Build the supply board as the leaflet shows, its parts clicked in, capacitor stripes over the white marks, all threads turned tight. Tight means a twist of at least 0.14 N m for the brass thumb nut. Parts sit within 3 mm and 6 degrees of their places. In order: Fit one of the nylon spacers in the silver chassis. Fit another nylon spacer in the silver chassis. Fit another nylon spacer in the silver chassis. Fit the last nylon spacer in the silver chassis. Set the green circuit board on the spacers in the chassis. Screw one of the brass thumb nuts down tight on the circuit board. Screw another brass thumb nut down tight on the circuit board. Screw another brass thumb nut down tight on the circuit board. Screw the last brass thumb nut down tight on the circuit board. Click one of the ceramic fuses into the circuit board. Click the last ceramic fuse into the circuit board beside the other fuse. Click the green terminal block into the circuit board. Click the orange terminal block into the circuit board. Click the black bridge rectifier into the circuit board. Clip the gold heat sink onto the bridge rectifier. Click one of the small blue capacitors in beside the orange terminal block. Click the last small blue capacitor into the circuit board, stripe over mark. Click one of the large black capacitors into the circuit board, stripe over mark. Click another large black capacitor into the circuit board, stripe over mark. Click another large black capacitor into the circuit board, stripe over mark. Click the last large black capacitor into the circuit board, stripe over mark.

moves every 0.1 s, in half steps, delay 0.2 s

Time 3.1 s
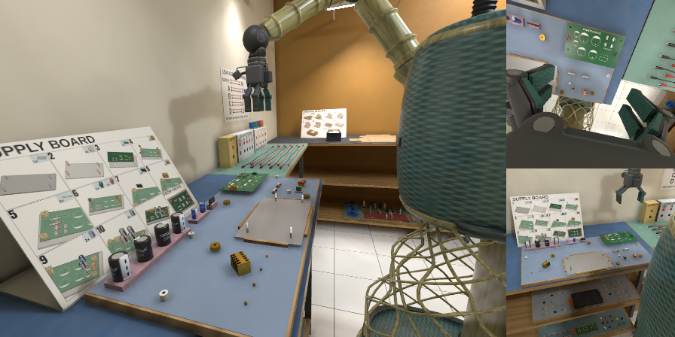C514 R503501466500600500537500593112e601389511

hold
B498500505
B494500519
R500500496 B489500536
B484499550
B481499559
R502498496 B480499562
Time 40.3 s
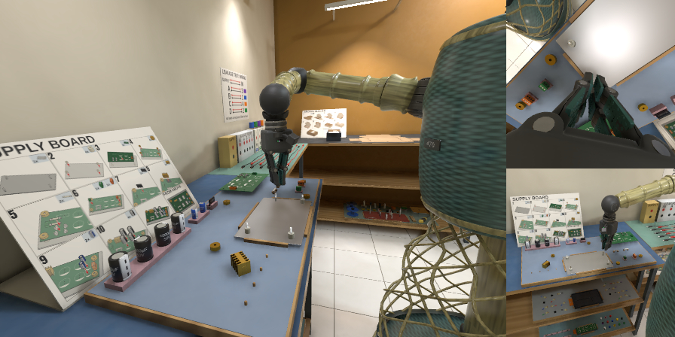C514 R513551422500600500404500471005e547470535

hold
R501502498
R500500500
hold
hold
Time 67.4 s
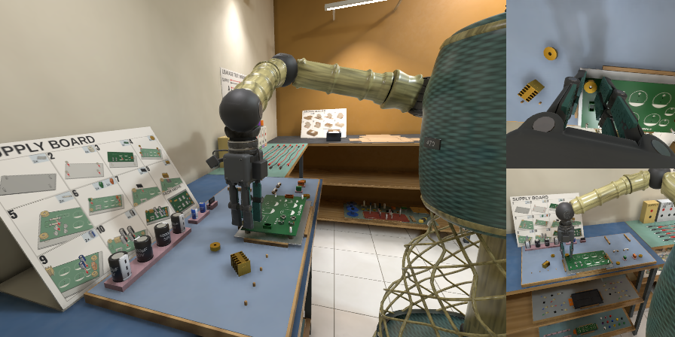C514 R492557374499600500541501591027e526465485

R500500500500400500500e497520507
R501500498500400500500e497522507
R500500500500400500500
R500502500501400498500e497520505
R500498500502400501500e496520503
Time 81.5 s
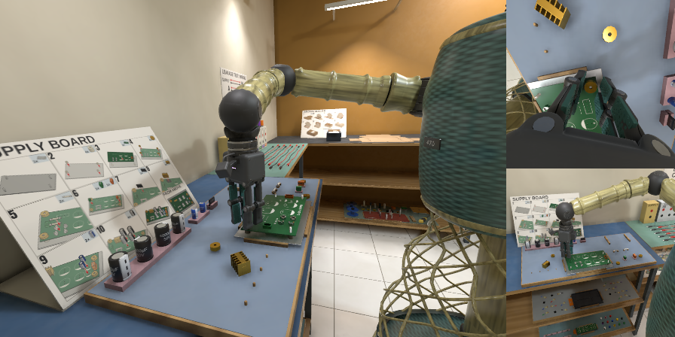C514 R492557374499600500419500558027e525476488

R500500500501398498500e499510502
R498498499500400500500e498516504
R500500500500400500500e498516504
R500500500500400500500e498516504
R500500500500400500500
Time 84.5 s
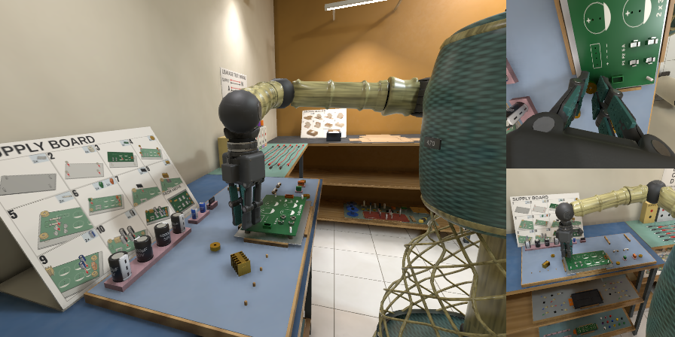C514 R491557374499600500560500420017e524486489

R500502500500602500500e501492498
R500502500499604502500e501490498
R500502500499604502500e501488498
R499502502500602500500e501490498
R499502502500600500500e501490498
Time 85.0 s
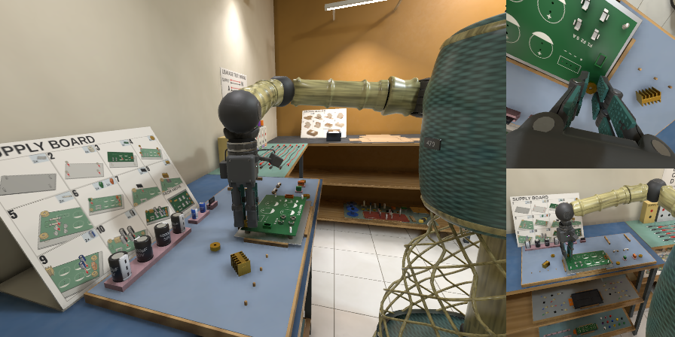C514 R491557374499600500468500405017e524482489

R500502500500602500500e501490498
R502502501500604500500e501490498
R502502501500604500500e501490498
R502502501500602500500e501490498
R502502501500602500500
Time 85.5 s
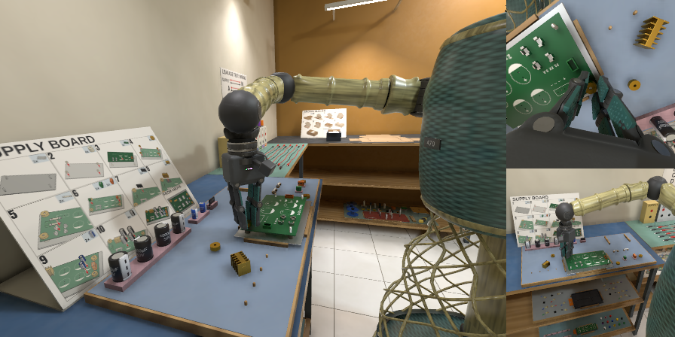C514 R491557374499600500407499464017e524480489

R502502501500602500500e502484496
R502502501500602500500e502488496
R502502501500602500500e502486496
R502502501500604500500e502486496
R503502499500602500500e502486496
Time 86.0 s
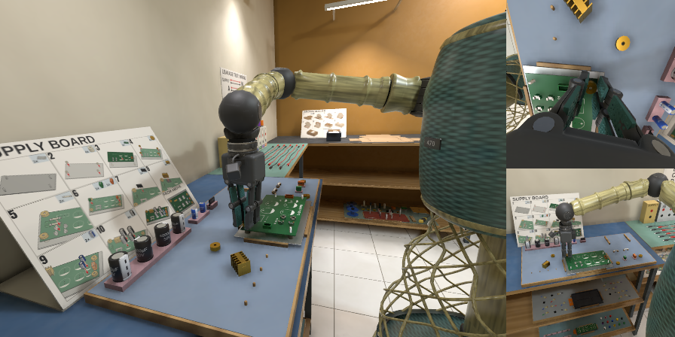C514 R491557374499600500418500558017e525476488

R503502499500602500500
R503502499500602500500e503482495
R503502499500602500500
R503502499500602500500e503484495
R503502499500602500500
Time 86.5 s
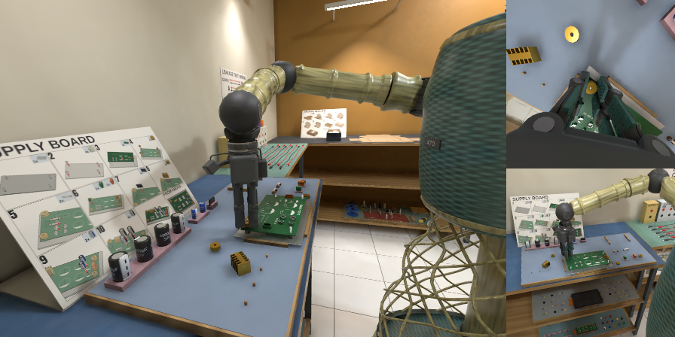C514 R491557374499600500513500599017e525470486

R503502499498602499500e503480493
R503502499498600499500e503482493
R503502499500594500500e503480493
R503502499500580500510
R503500499500528500500e502492496
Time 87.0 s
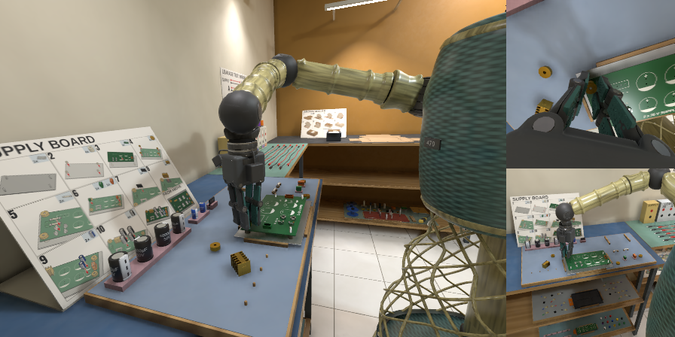C514 R491558374499600500589501545017e526464484

R503500499500470500500
R500498500500430500500e497520507
R500496500500408500500e495526511
R500500500500400500500e494528508
R500500500500398500500e496520505
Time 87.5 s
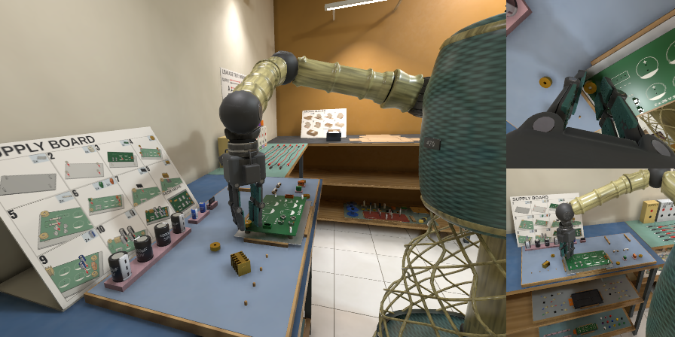C514 R492557374499600500583501555027e526466485

R500500500502398501500e497522507
R500500500502400501500
R500500500501400498500e497518505
R500498500501400498500e497522507
R500502500500398500500e497524507
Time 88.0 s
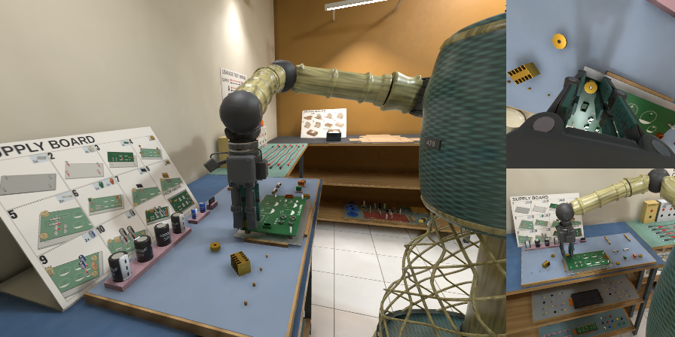C514 R492557374499600500502500600027e525472486

R500500500500398500500e497520505
R500500500502400501500
R500500500500400500500e498514504
R501500498500400500500e497522505
R500500500500400500500
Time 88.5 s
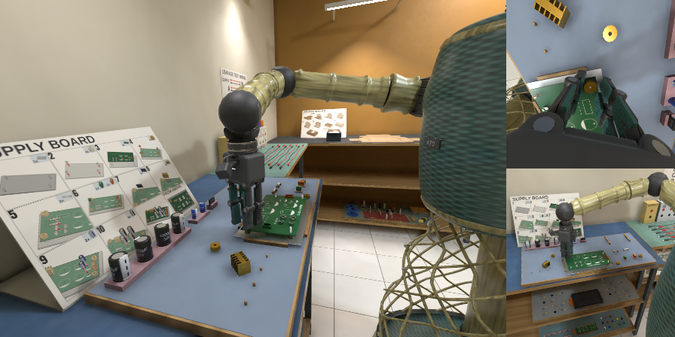C514 R491557374499600500419499558027e524477488

R499500502502400501500e499510502
R500500500502400501500e498518504
R500500500500400500500e498516504
R500500500501400498500e499510502
R500500500500400500500e499510502
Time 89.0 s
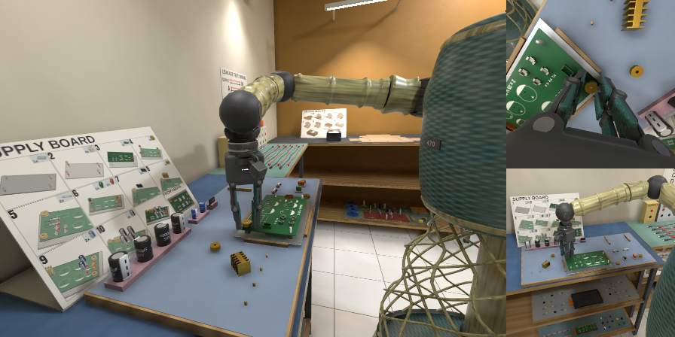C514 R491557374499600500406499466027e524481489

R499500497500400500500e499510502
R500498500500398500500e499510502
R500500500500398500500e499512502
R500500500500400500500e499512502
R501500498502400501500e498512499
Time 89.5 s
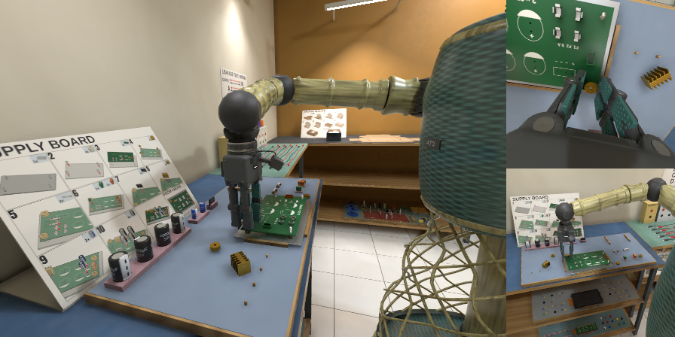C514 R491557374499600500474500403027e524484489

R501500498502398501500
R500502500501400498500e500508504
R500502500501410498481e499514502
R500502500500430500500
R501500498500452500500e500502500
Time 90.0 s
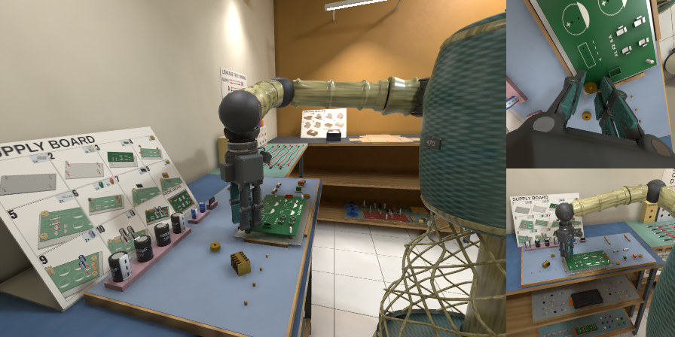C514 R491557374499600500557500418027e524486489

R500498500500478500500
hold
hold
hold
hold
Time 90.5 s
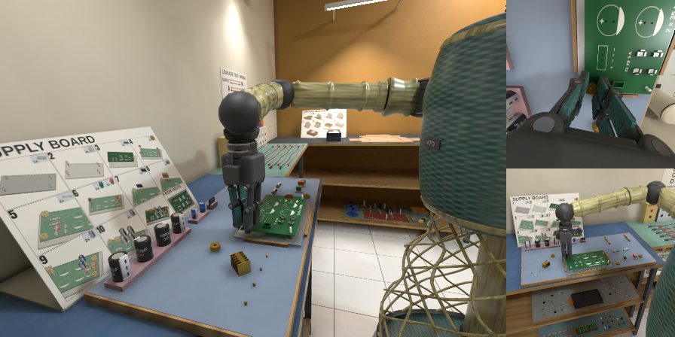C514 R491558374499600500584500445017e524487489

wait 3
R500496500
hold
hold
R500496500500534500500e500500500
R500496500500568500500
R500496500499586502500e501490498
R500496500499596502500e501496503
R500496500500602500500
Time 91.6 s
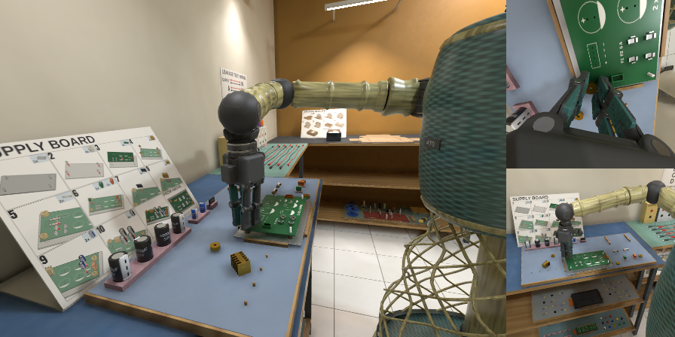C514 R491558374499600500553500415017e524486489

R500496500500600500500e501486498
R500496500499600502500e501496503
R502496501499600502500
R502496501499600502500e502488501
R502496501500600500500
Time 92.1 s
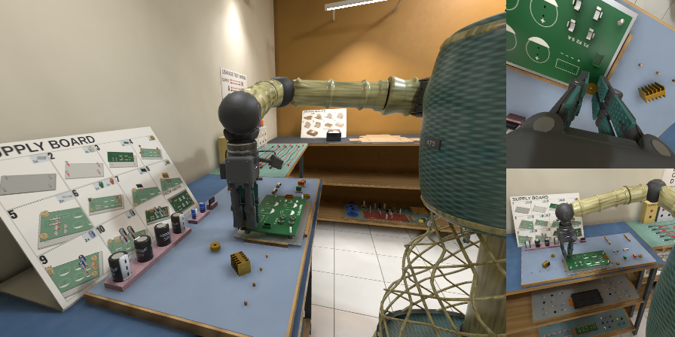C514 R491558374500600500460500408017e524483489

R502496501500600500500e501488498
R502496501500602500500
R502496501500600500500e502484496
R502496501500600500500e502486496
R502496501500600500500e501490498
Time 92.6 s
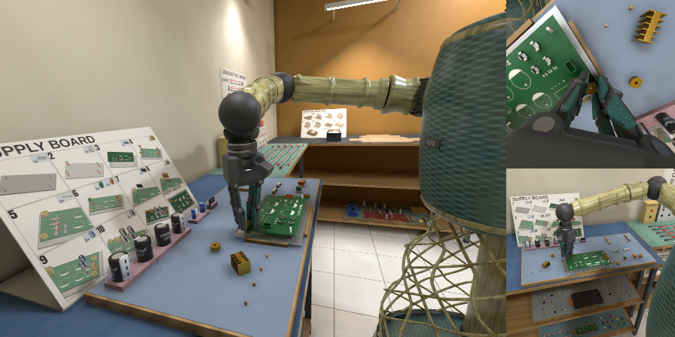C514 R491558374500600500402500480017e524480488

R502496501500602500500e501488498
R502496501500602500500e502484496
R503496499500600500500e504478497
R503496499500600500500e503480495
R503496499500600500500e503480495
